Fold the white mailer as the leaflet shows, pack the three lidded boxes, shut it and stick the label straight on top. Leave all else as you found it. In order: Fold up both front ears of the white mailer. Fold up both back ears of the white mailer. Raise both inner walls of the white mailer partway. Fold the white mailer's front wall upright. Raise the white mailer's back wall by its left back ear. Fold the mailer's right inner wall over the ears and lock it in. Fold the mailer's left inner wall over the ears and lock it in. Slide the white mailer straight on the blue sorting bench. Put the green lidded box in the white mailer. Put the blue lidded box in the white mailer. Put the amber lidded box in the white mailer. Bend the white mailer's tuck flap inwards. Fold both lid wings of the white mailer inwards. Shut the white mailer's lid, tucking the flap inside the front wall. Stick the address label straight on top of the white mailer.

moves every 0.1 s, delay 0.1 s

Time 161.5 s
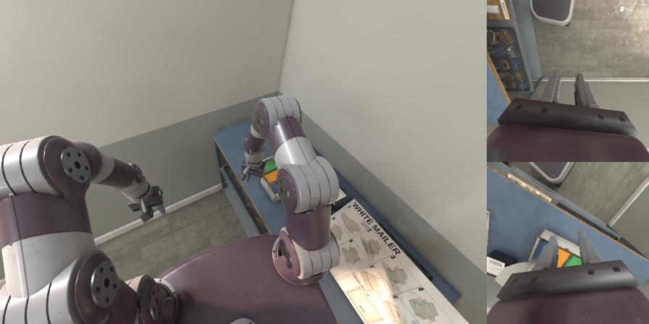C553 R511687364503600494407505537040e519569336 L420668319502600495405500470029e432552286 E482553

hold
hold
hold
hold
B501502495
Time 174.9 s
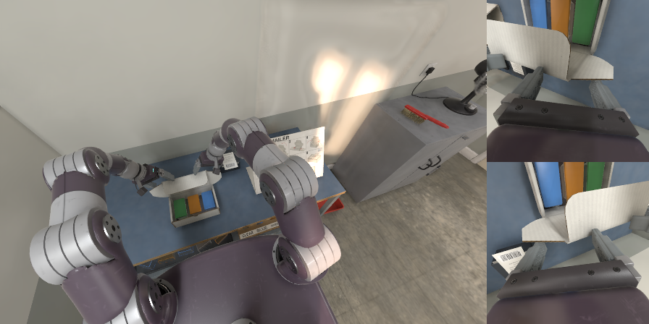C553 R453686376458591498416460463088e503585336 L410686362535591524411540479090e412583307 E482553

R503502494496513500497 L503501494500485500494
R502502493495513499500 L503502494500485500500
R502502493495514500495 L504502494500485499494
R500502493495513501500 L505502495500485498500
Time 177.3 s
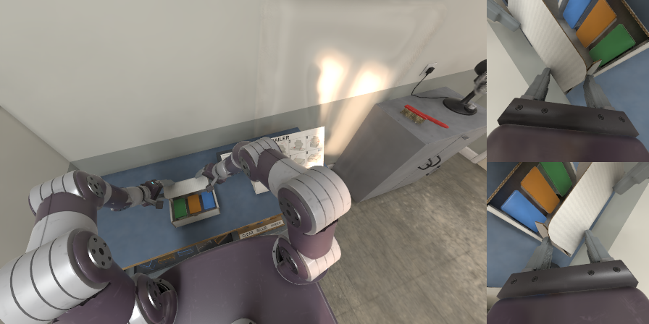C553 R453688366436575519426434512063e510588321 L416687354534574558448566445065e416583293 E482553

R502506488501489504500 L506506490503510498500
R502506488500489504500 L506507489503510498500
R503509484500486502500 L508510486502513499500
R503512481500484500505 L510513483500516501506
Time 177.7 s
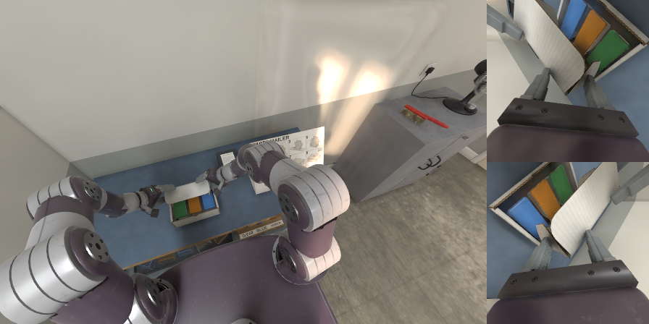C553 R454690361429570509430429499067e513591322 L418689350545569556443571458066e412587292 E482553

R502515480500482499500 L511516482499518501500
R502515483500482499500 L511517485499518501500
R502510489500489499500 L507510491499511501500
L503504497499504501497
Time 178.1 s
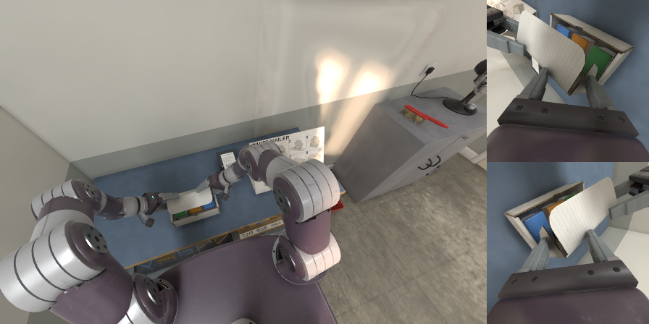C553 R455695353429570491432429482072e513596325 L422695343557569544434571474072e408592294 E482553

R500500498500499500500
L502500499500500501490
hold
L501500499500500500508
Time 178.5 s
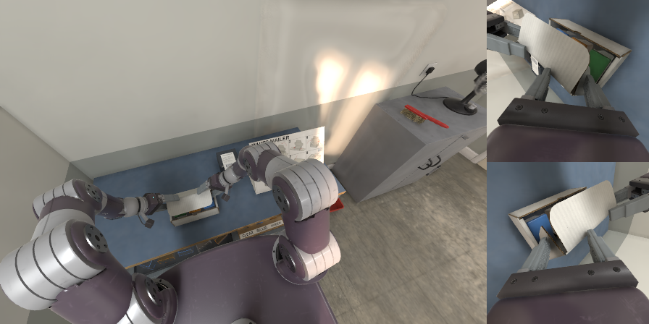C553 R455696353430570490432429480072e513597326 L422696342558570542434570475063e408593294 E482553

hold
hold
hold
hold
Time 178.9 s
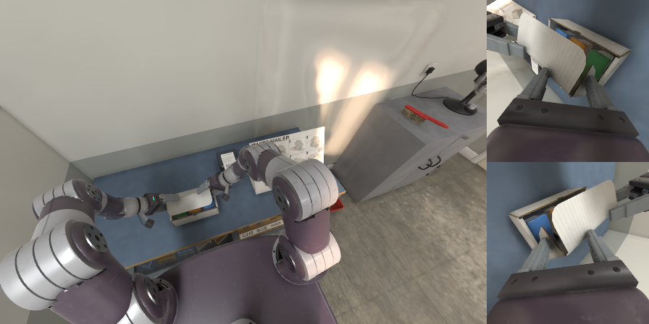C553 R455696353430570490432429481072e513597326 L422696342558570542433570475072e408593294 E482553

hold
R504504494502500494500 L500504493498500506500
R509509490504500487500 L499509487496500513497
R512511488505500485500 L498511486495500516508
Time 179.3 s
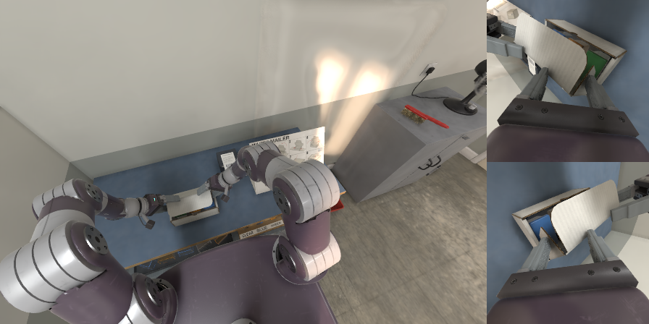C553 R456697351434575491428434479073e512596325 L422697340553574541429565473072e409592293 E482553

R512512489505500485500 L497511488495499516500
R509512492505500485500 L498511490495500514500
R507508495504500487500 L498508492495500512500
R504490505502500492500 L495490503497500508500
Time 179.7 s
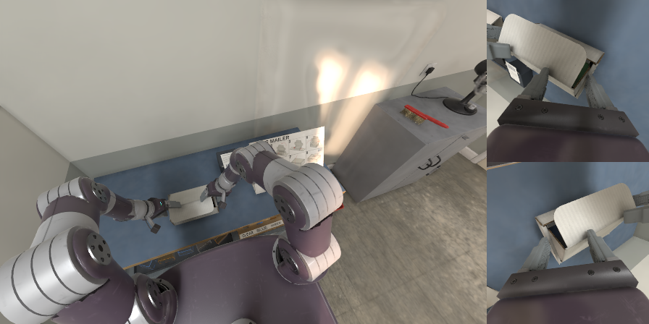C553 R461702348452588498415453475072e508592321 L421702336535587535417547469071e415588293 E482553

R501471516 L491470513
R501465520 L489465516
R502469518501497499503 L487470517500500500504
R499473509504485496500 L485480524
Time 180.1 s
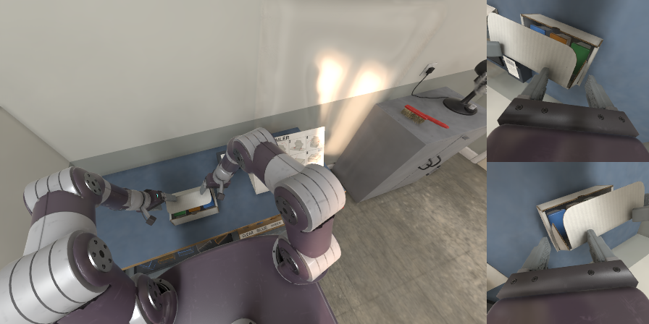C553 R461692354456590499413458474072e507582323 L416692340531589534415542468072e417580293 E482553

R495475499508473493500 L482490533499501500507
R491479493510466492500 L483501537499502501500
R487482491510465491504 L487511535499502501508
R483487491510465491500 L491519533499502501500
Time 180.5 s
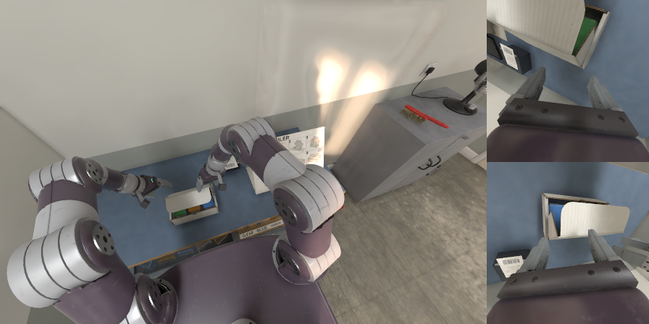C553 R458682354467594495428471437079e505574322 L409689355531590532414541469089e414580299 E482553

R479493490510465491500 L494526530500502502504
R478498491509465491500 L497531525500502502500
R478502492510466492504 L499534520500502502500
R478505493510466492500 L501537513500502502500
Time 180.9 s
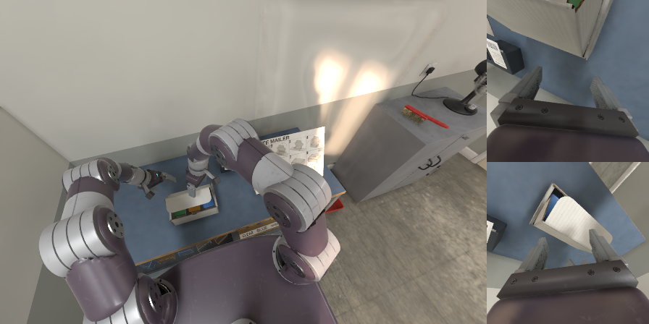C553 R449680351483598496469490406083e496573319 L406702367530591529412538472094e412595309 E482553

R478507493510466492500 L502540506500502501500
R479509494510466492500 L503541500
R480509494510468493500 L503539498501500501500
R488505496506481496500 L503524498
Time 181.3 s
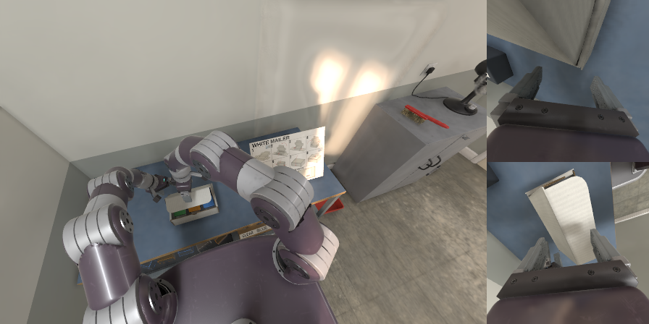C553 R439683348495600505520506402083e486579315 L407719369530591527411537474094e411612313 E482553

R497501498502494499503 L502507498
hold
L502499499
hold
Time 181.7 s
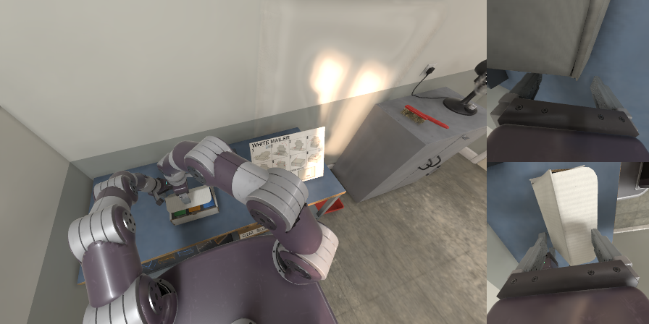C553 R437684348497600508531509405086e483581314 L407723369530591528411537474094e412618313 E482553

hold
hold
hold
R502499499
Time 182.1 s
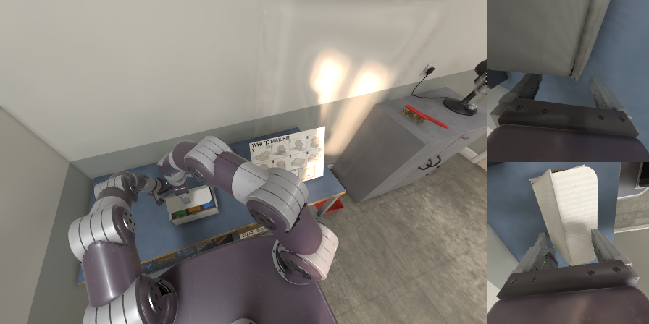C553 R437684348497600508531509405086e483581314 L407724369530591528411537474094e412618313 E482553

R503499498 L502498498
R503498497 L502497498
R503498498
R502499499
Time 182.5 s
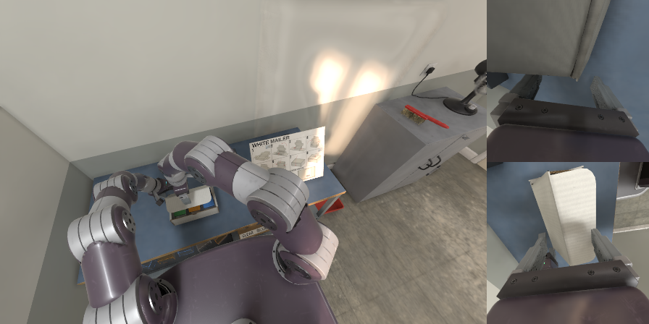C553 R438684347497600508531509405086e483580313 L407723369530591528411537474094e412617313 E482553

hold
hold
R500504502 L500500499
R497512505501500499496 L500500498500501500500
R497518504 L500500497
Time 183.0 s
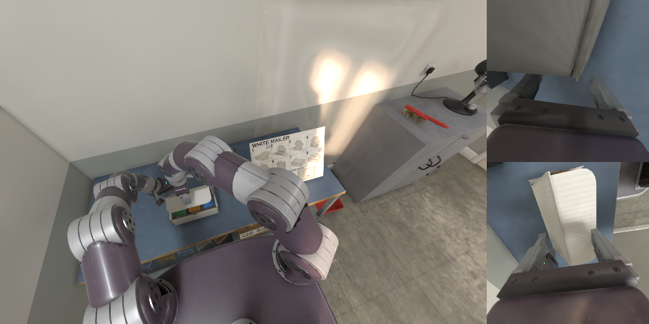C553 R437685347497600508531508405086e483581314 L407723369530591528411537474094e412618313 E482553

R499520499500500500480 L501500496500501500500
R502519495501500501500 L502499496
R504518494503500502492
R503518495505500502500
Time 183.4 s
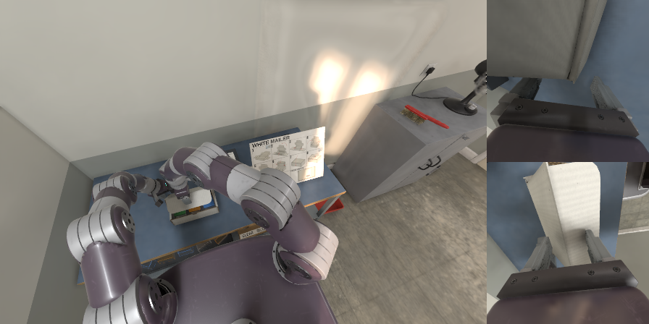C553 R437693348498600509531509405066e480588315 L407724368530591527411537475094e412618312 E482553

R502519498507500502500
R501517501507500502500
R501514501507500502500
R501510501505500502500
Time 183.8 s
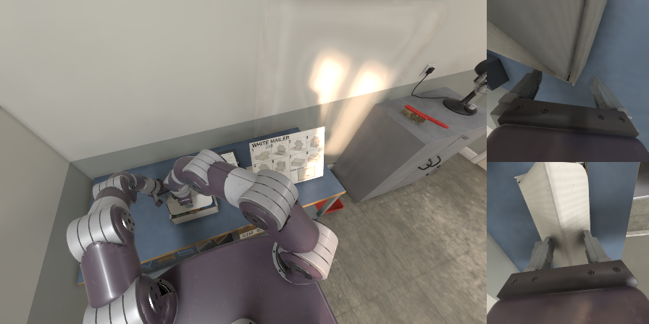C553 R437701347495598517530518406058e479592313 L407723368530591527411537475094e411618312 E482553

R501505500503500501497
hold
hold
hold
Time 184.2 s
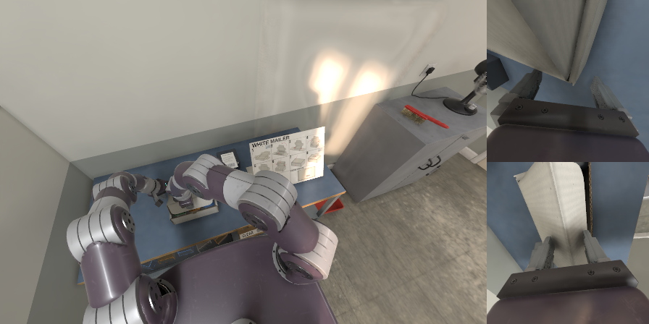C553 R437704347493597522530523407056e479594312 L407724368530591527411537475094e411618312 E482553

hold
R501505501501500501500
R501510501503500501506
R501513501
R502512500501500500503
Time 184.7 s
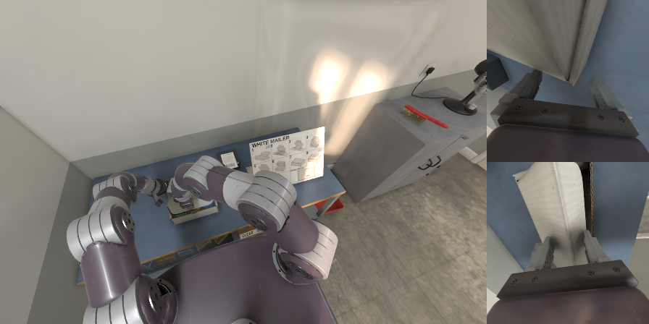C553 R437706348493597524530525408062e479596312 L407723368530591527411537475094e411618312 E482553

R502511499
R502510498499501500500
R503506498494501498500
R503502496489500497500
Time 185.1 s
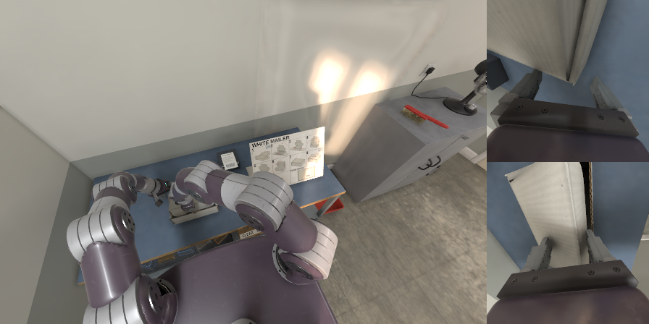C553 R437711348493597525530526408067e478600312 L407723368530591527411537475094e411618313 E482553

R504502493487500496500
R505503490487500496515
R505506488490500497500
R505507489493500498525
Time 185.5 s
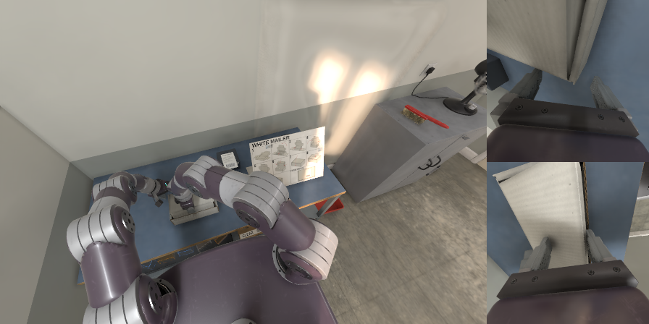C553 R438711345497599510531510405069e477600315 L407724368530591527411537475094e411618312 E482553

R504507493494500499500
R503506496494500499500
R502507498
R502506499
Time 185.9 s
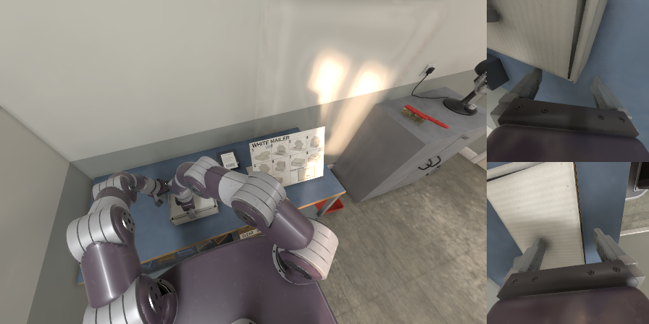C553 R438714342499600502531502405094e476603317 L407724368530591527411537475094e411618312 E482553

R502505499
hold
R502495499
R502485499
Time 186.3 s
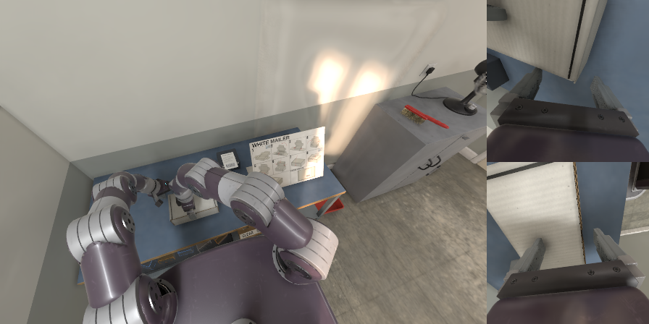C553 R438716342500600501531501405094e476605317 L407723368530591527411537475094e411618312 E482553

R501475499
R501471499
R501480499
hold
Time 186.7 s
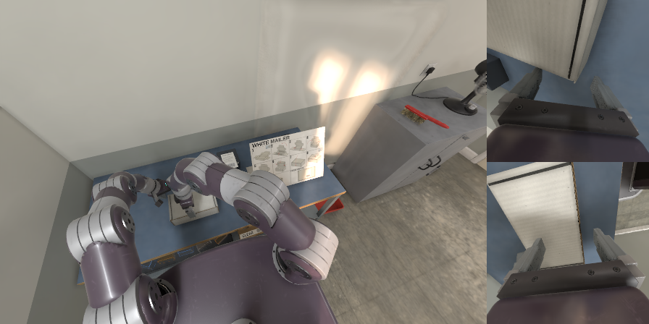C553 R439707342499600500531501405094e477597316 L407724367530591527411537475094e411618312 E482553

hold
hold
hold
R504492502502510503493 L501493500
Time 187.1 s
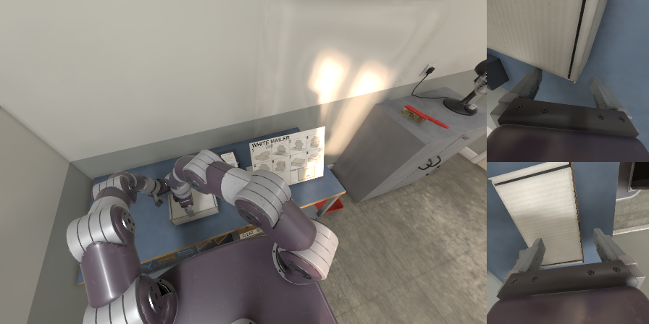C553 R439705342500600500531500405094e478596316 L407724368530591527411537475094e411618312 E482553

R507485506504520507485 L501488500
R512488511504525508500 L502486500
R516496514503526508493 L502486500
R518501516502526508500 L501486500
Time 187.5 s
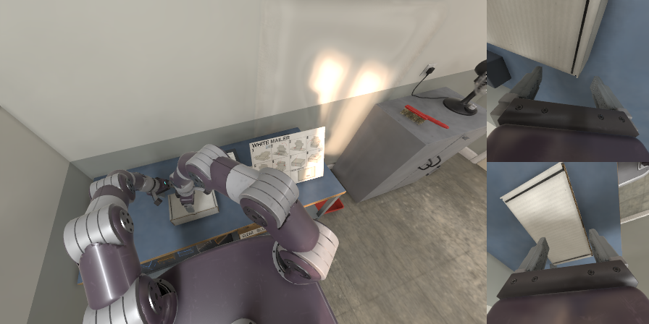C553 R441702345493600505506506400079e481590317 L407720368530591527411537475094e412614312 E482553

R518502517502526508492 L500487501
R518502517503526508500 L500487500
R518502515502526509493 L501487500500500500497
R518502515502526510500 L501486500
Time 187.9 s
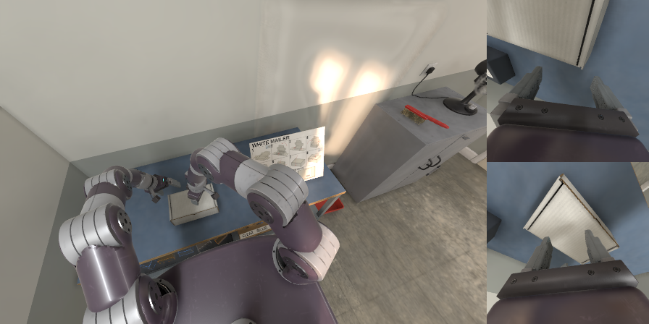C553 R448703352484598514466508406064e487588319 L407714368530591527411537475094e411609312 E482553

R518502516502526510492 L502486500500501500494
R518502516502525510500 L501486501502506501500
R518501516502525511493 L501487501504512502493
R518501516502525512500 L500486500506516502500
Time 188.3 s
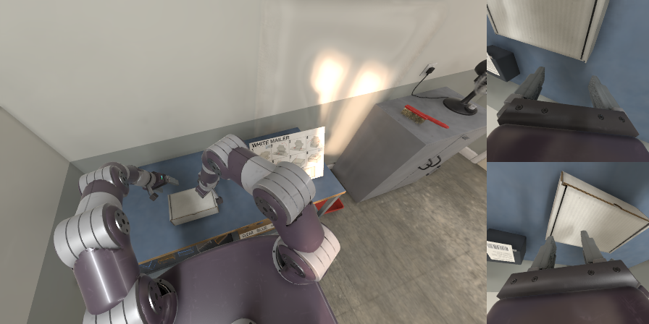C553 R455704360477594524432502427049e492588322 L407709369531591527410537479085e411605312 E482553

R518501516501524512496 L501486499507519502494
R519500517501525513500 L502486498507520503500
R519500517502525514500 L503487497506519503494
R518501516502524514500 L503488495506519503500
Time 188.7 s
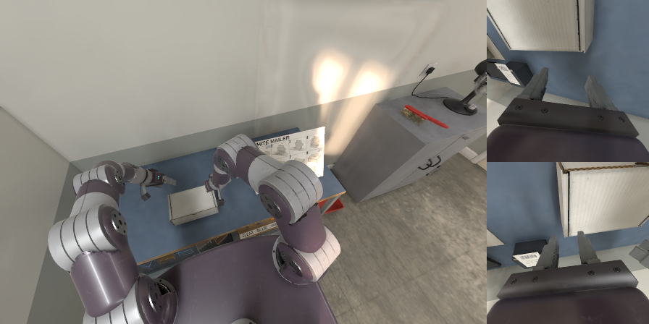C553 R463705367471589535410488457038e498590324 L407703369535590528406534507072e411602310 E482553

R518500516501523515500 L503489493507519503493
R518500516501523517500 L504490491507519502500
R518499516501523517500 L505492490506519502494
R518499516501522518500 L506493489506519503500
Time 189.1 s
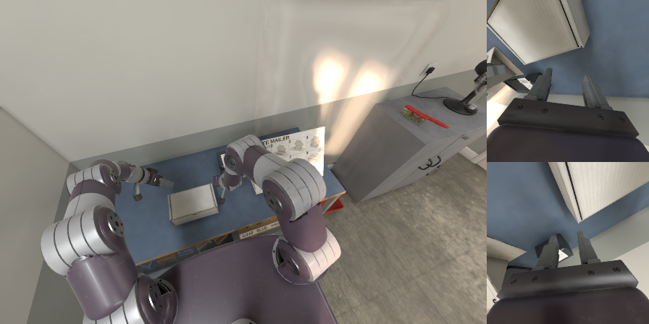C553 R470705374466581548406466491038e503593327 L408699366539588526412528537059e410599308 E482553

R518499515501521519500 L506495488506519503494
R517498515501521520500 L506496489506519503500
R517498516501520520500 L506497488506519502494
R518499516501520521500 L505498487507520502500
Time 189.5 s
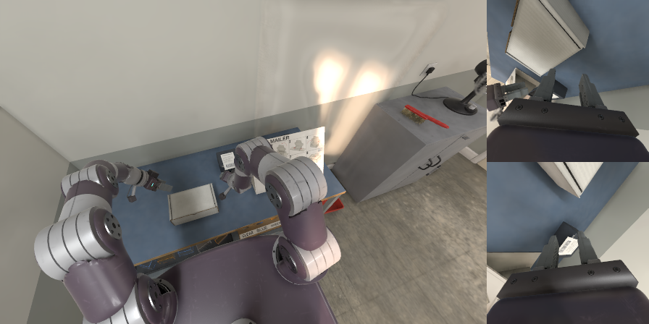C553 R477705382462570560422441520038e509597330 L410697362542588523425519564047e411597306 E482553

R518499516502519523500 L505498488507520503493
R517502515502518524500 L506498488506519503500
R516506513502516524500e506525521 L506498488506519503494
R511513508502514524500e503532520 L506498487506519503500e500498499
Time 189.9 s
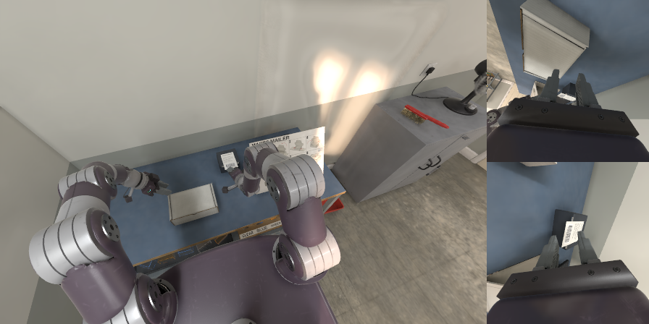C553 R484705389460556572454419537038e514605333 L412696357545587519447509584034e411596305 E482553

R505519503502511523500 L505498488506518502500
R501512500502506515500 L503498492504511501500
hold
R501500498 L501500498
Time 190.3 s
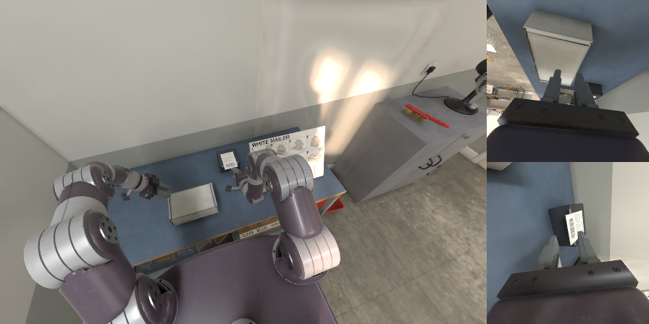C553 R487710392457542580487409541038e515617337 L413695353546587515469500595028e411593303 E482553

hold
hold
hold
R500499499
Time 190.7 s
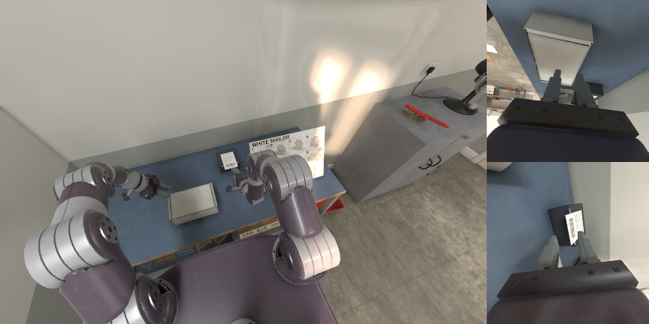C553 R487710392457541580488409540038e516618338 L414695353547587515469500595028e411593304 E482553

R499499499
hold
hold
hold
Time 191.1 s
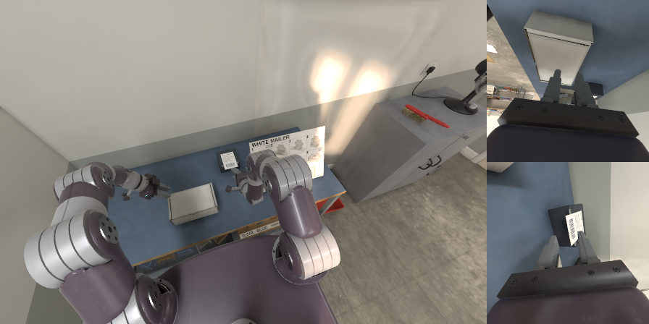C553 R487710392457541580488409540038e515618337 L414695353547587515469500595028e411593304 E482553

R495504515
R489508530
R489506531499500500500
R493501524499500500497
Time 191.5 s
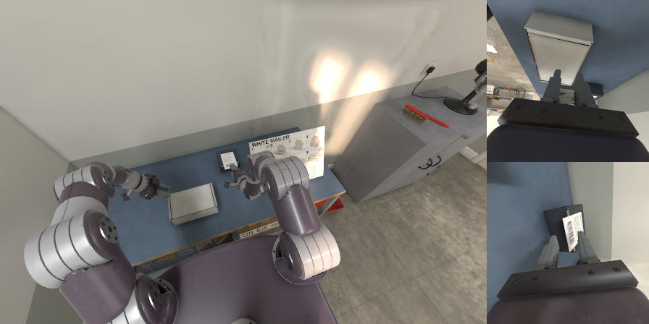C553 R483713400457541580488409540038e515621339 L414695353547587515469500595028e411593304 E482553

R496499516
R498498508
hold
hold
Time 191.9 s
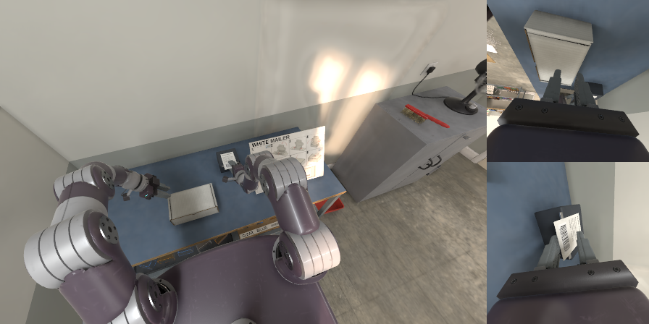C553 R482713406457542580488410541035e514623340 L414695353547587515469500595028e411593303 E482553

hold
R500499500500500500465
hold
hold
